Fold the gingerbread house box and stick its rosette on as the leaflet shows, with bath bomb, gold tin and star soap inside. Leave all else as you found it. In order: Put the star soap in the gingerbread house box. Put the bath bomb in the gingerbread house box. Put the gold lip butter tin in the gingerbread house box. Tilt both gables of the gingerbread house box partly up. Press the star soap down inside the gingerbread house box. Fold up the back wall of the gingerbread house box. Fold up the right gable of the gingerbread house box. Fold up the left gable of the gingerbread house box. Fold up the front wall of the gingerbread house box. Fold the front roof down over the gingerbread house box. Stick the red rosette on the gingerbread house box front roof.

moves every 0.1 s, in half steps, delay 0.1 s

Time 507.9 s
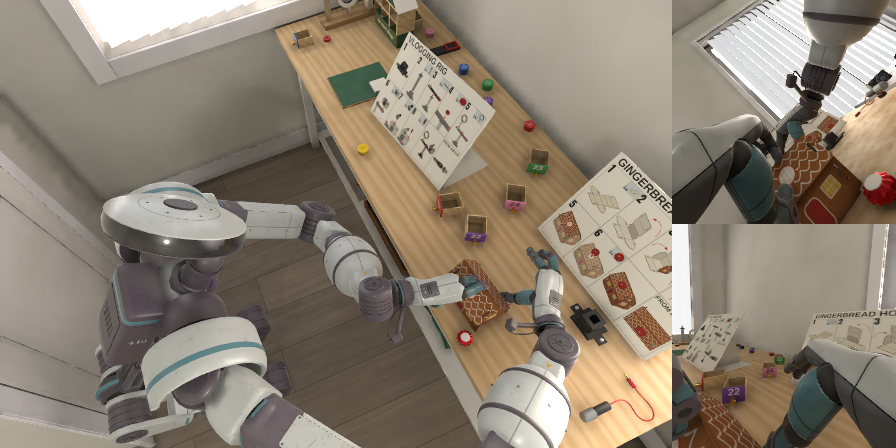C558 R598766367480573565559456567114t521491653i530625655m506625654e521711236 L562763359568567530429571503024t524473633i525412635m509446593e458797434

L496494498
L488488493
L479476490
L471468485503502501500
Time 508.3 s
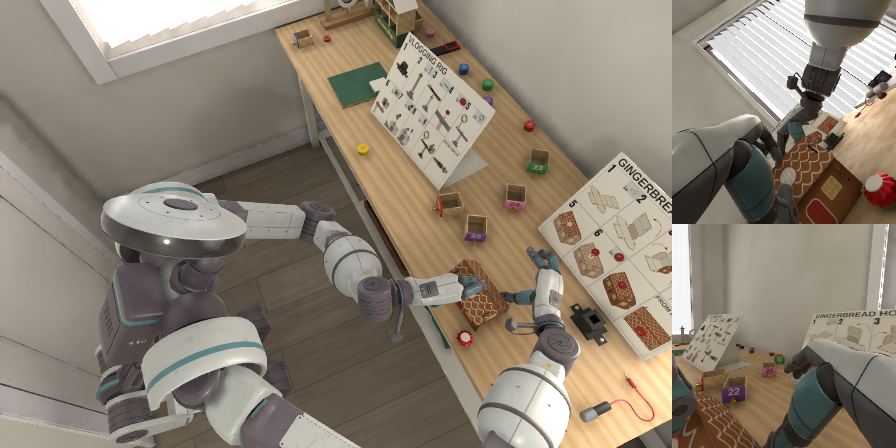C558 R598766368480573565559456567114t521491653i530625655m506625654e521711236 L561762358568567530429571503024t524473633i525412635m509446593e459796434

L471470485513508501500
L476478485524516504500e516466528
L479486483531520504500e517460537
L481490479531520504500e516460532
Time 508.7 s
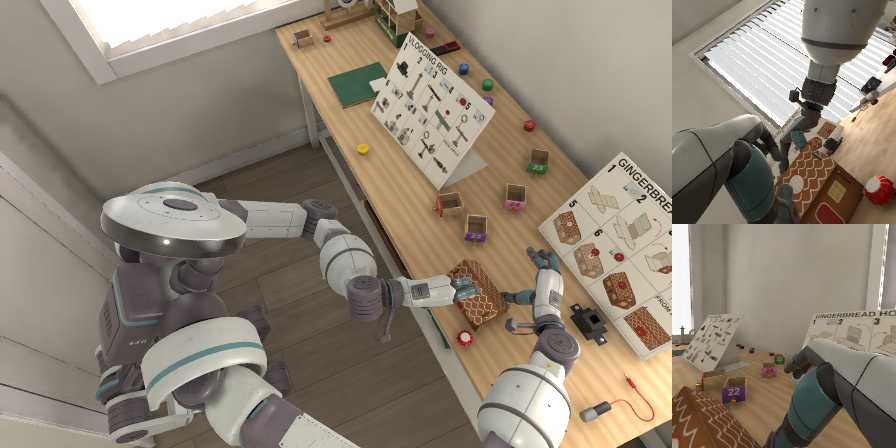C558 R598766367480573565559456567114t521491653i530625655m506625654e521711236 L556756355569565532429569514024t524473633i525412635m509446593e461793435

L482496476531520504500
L483500473532520505500
L481508472530520506500
L483510470529520505500
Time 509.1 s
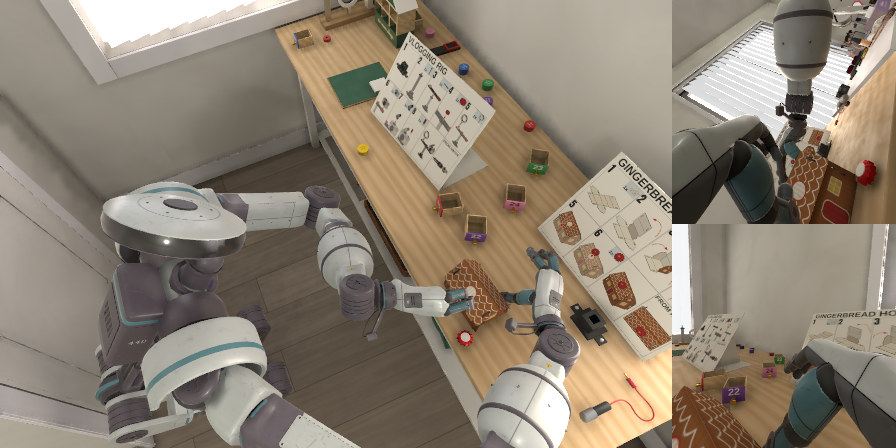C558 R598766367480573565559456567114t521491653i530625655m506625654e521711236 L552755351572559536431562536024t524473633i525412635m509446593e464785441

L486518471529522505500e513464520
L488520470531522504500e513462520
L489526469531522504500e513466516
L491530468529520505500e512468511
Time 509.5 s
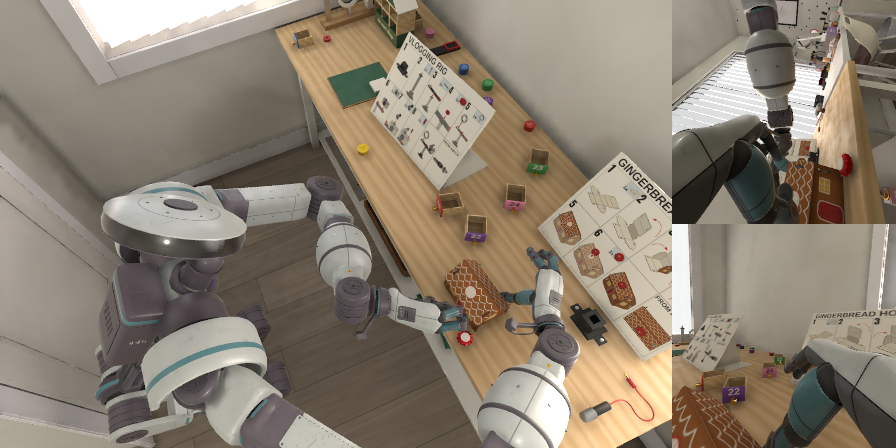C558 R598766367480573565559456567114t521491653i530625655m506625654e521711236 L549757345576553538436549559024t524473633i525412635m509446593e467778445

L492534469529520505500
L493534471531522504500
L494536473531522504500
L494534473529522505500
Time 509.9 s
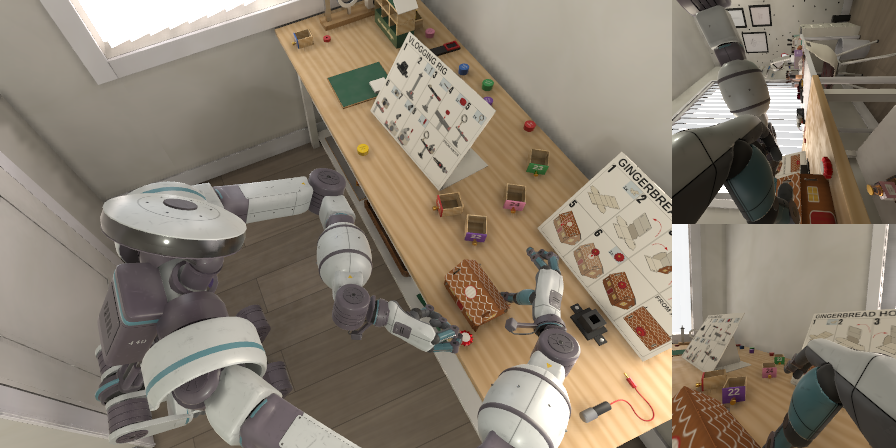C558 R598766367480573565559456567114t521491653i530625655m506625654e521711236 L547764337581545538447529580024t524473633i525412635m509446593e469772447

L491532472529520505500
L491528475529520505500e518458502
L493522478524518504500e518458502
L495514484518514502500e513468501
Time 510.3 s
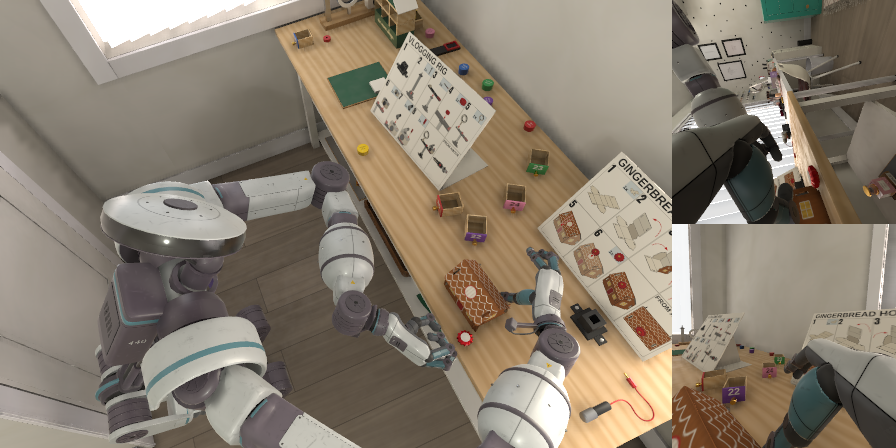C558 R598766368480573565559456567114t521491653i530625655m506625654e521711236 L546770332585540535457511590024t524473633i525412635m509446593e473764447

L496508491509508503500
hold
hold
hold
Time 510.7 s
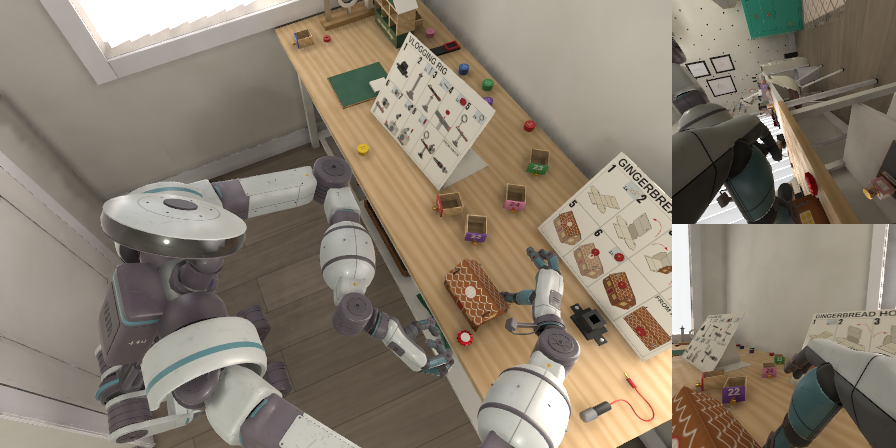C558 R598766367480573565559456567114t521491653i530625655m506625654e521711236 L545773329587537532465500594024t524473633i525412635m509446593e474760447

Lt500500501i499499502
Lt501506510i498490512
Lt501521519i497475519
Lt501534518i497468515
Lt498533508i499474505
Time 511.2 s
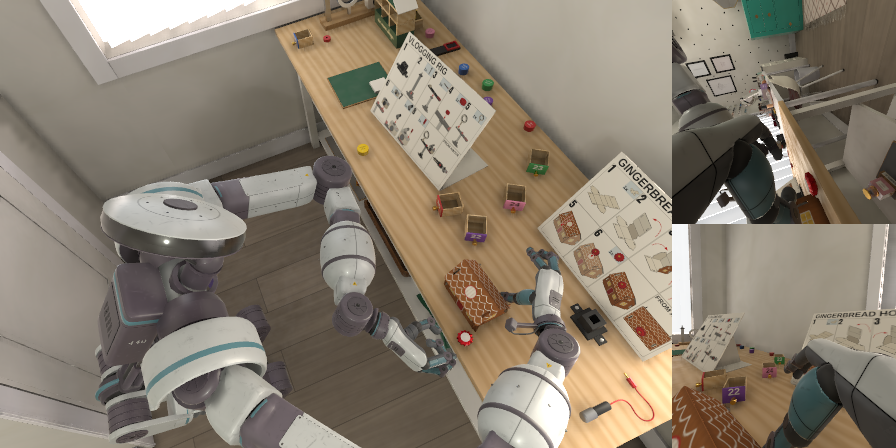C558 R598766367480573565559456567114t521491653i530625655m506625654e521711236 L545773329587538532465500594037t525480644i523399648m509446593e474760448

Lt496520500
Lt497509498i501493499
Li500496499
hold
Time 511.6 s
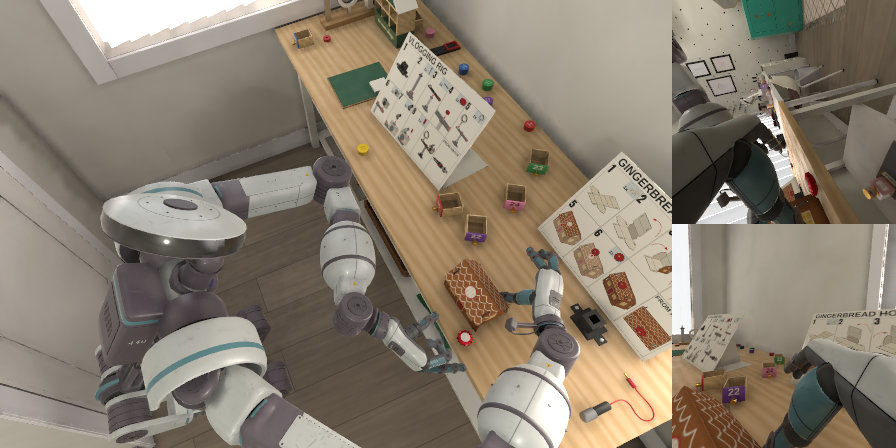C558 R598766367480573565559456567114t521491653i530625655m506625654e521711236 L545773329587538532465500594083t522512652i522373653m509446593e474760448

Lt500499500i500501500
L504502502502500496500t500496501i500504501
L508508505503500491500t500493501i500506501
L512512504504500488500t500491501i500506500
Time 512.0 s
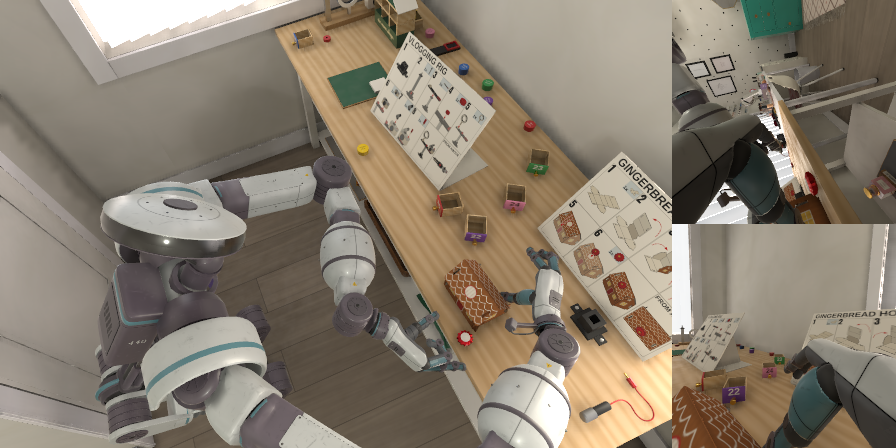C558 R598766367480573565559456567114t521491653i530625655m506625654e521711236 L546773329587537532465500594081t522512652i522375654m509446593e474760448

L512514504504500488500t500490500i500506499
L512514504504500488500t499489500i499508499
L512514504504500488500t499489500i499508499
L513512506506500487500t500489500i500509500
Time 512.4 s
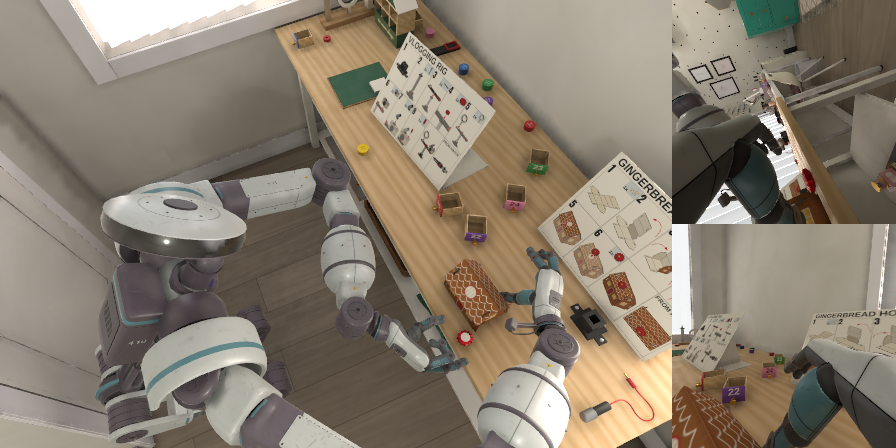C558 R598766367480573565560456567114t521491653i530625655m506625654e521711236 L548775330590528533465501594064t522500653i522385655m509446593e473763448

L513512506506500487500t500489500i500510500
L513512506504500488500t500489500i500511500
L513514506504502488500t500501500i500501500e496506505
L513514506505502490500t500497500i501504500m500500499
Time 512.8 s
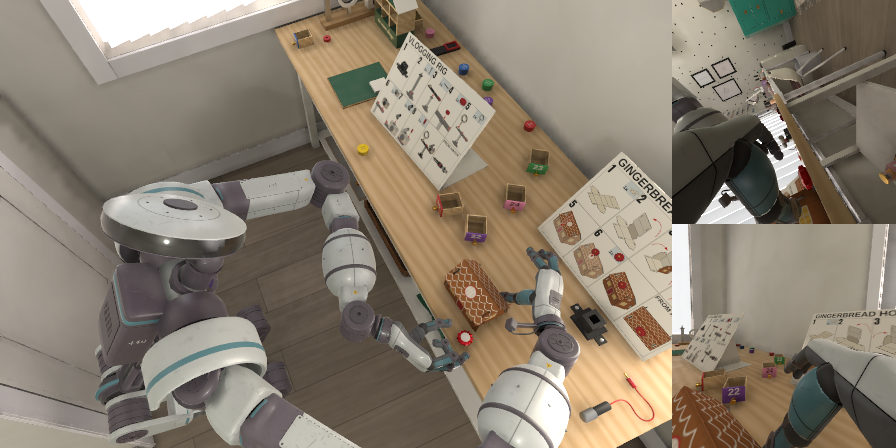C558 R598766367480573565559456567114t521491653i530625655m506625654e521711236 L552777332592518534465501594042t521485653i521399655m509446593e472766448

L512512504505500490500t500501500i500502500m500500501
L509510503503500491500t500496500i500505500m500500501
L509512503t500496500i500504500
L510510505501500497500t500495500
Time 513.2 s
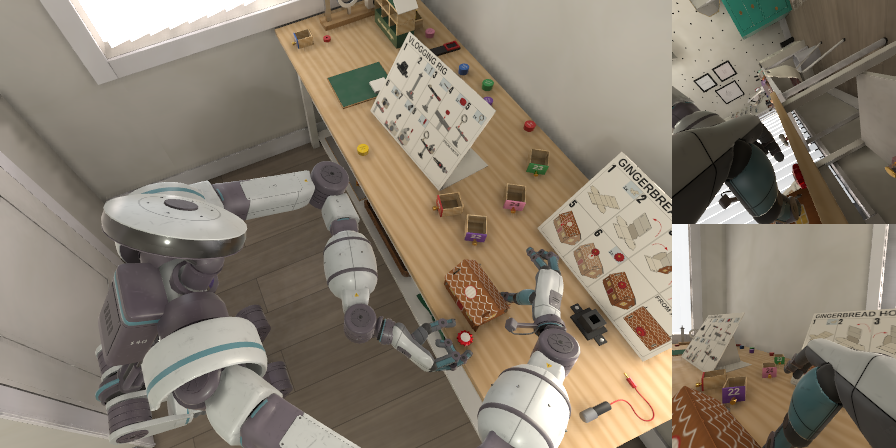C558 R598766367480573565560456567114t521491653i530625655m506625654e521711236 L554780333593510534465500594041t521485653i521402655m509446593e471767449

L512510504501500497500t500499500i500502500m500500499
L509510503t500494499i500507499m500500497
L507508503t500499500i499500500m500500499
L506508501i500499500m500500501
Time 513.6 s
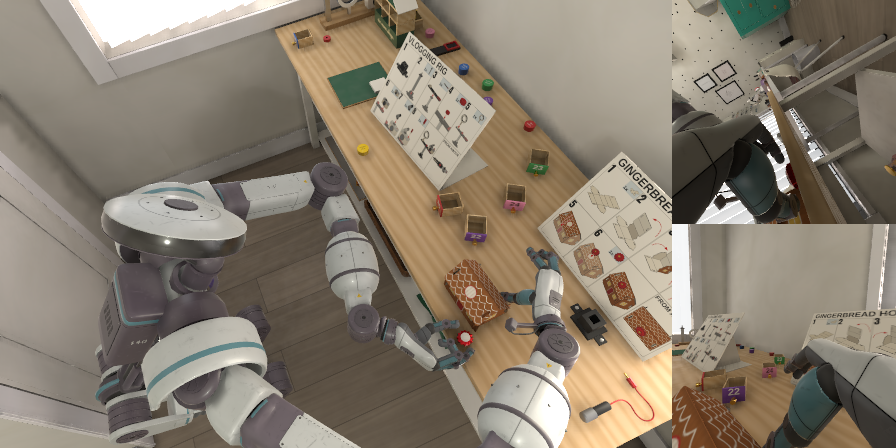C558 R598766367480573565560456567114t521491653i530625655m506625654e521711236 L556782333593509534465500594033t521480653i522407654m509446592e470769449

L504508502
L503508501m500500501
L500508500
L500508500
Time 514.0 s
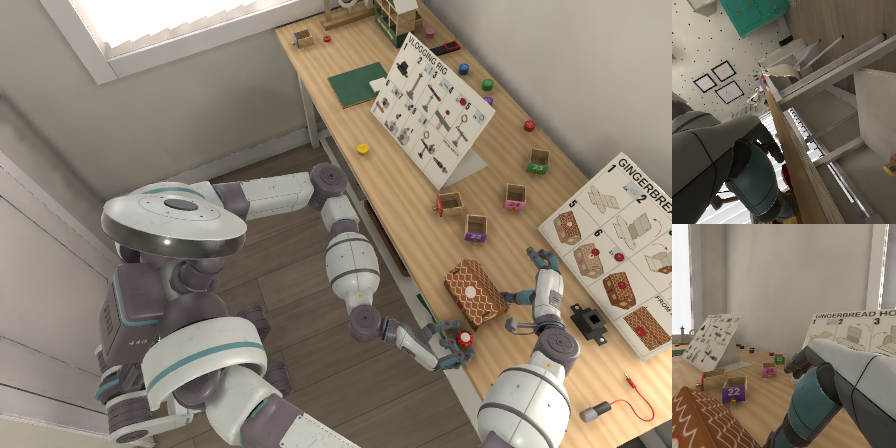C558 R598766367480573565559456567114t521491653i530625655m506625654e521711236 L557783334593509534465500594035t521480653i521404654m509446593e470770449

L500506500
L500504500
hold
hold
L502504499e503494501
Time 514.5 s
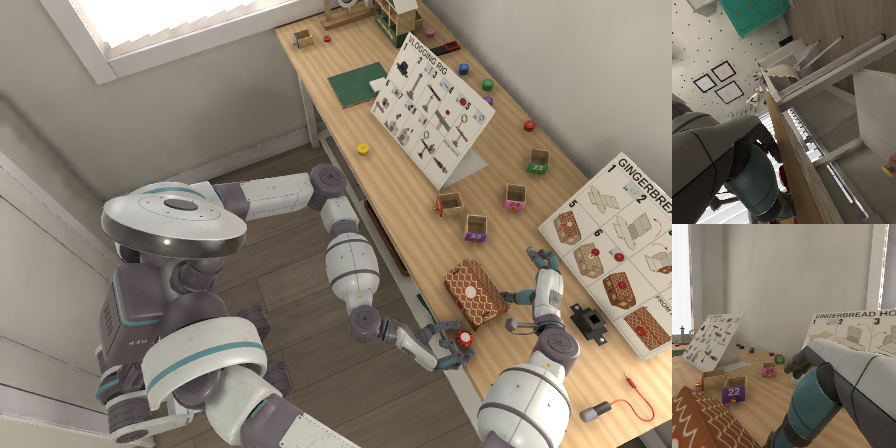C558 R598766368480573565559456567114t521491653i530625655m506625654e521711236 L557784334593509534465500594035t521480653i521404654m509446593e469771449

L503506501i500499500
Lt501499500
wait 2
L501502502t501496500i500503500
L501500502t501495500i501505500
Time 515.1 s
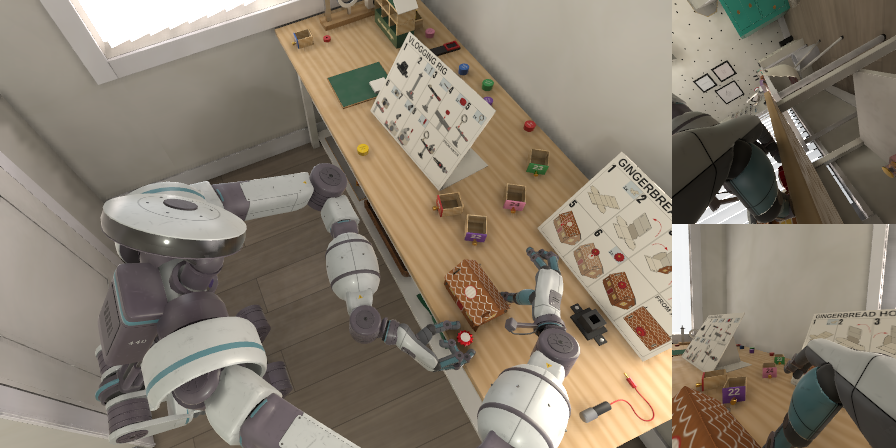C558 R598766367480573565559456567114t521491653i530625655m506625654e521711236 L557785334593509534465501594035t520480653i521404654m509446593e469770449

Lt501495500
L502500499t501496500i501505500
Lt501496500i501504500
Li500504500
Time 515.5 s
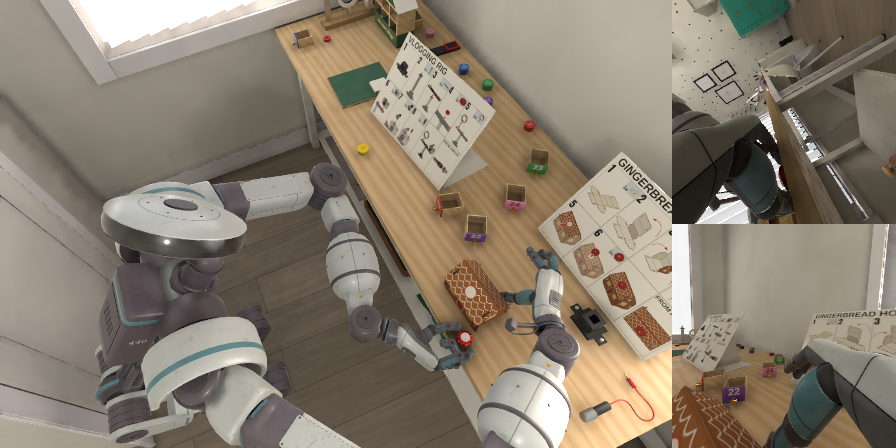C558 R598766367480573565559456567114t521491653i530625655m506625654e521711236 L557784334593509534465501594028t521475653i522409654m509446593e470770449

Lt500496500i500504500
Lt500496500i500504500
Lt500496500i500504500
Lt501496500i501504500
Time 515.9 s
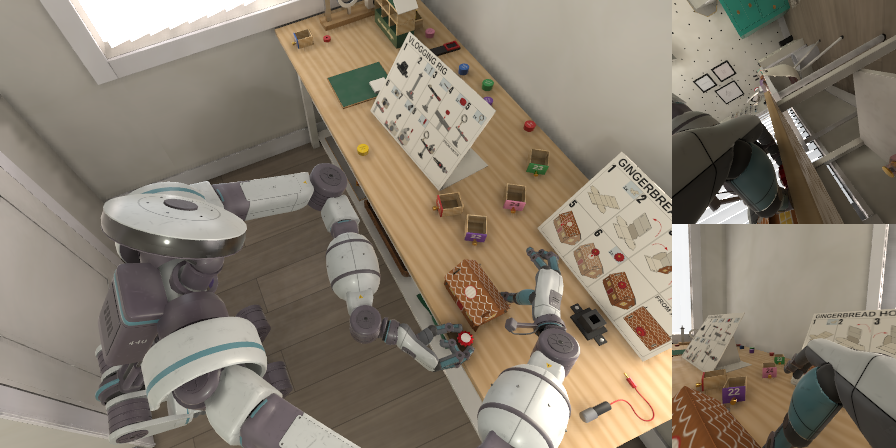C558 R598766367480573565559456567114t521491653i530625655m506625654e521711236 L557784334593509534465500594022t521471653i522412655m509446593e470770449

Lt501499500i501505500
Lt501497499i501504499m500500499
Lt501492498i501508498m500500496
Lt501488497i501511497
Li501510498m500500496
Lm500500496
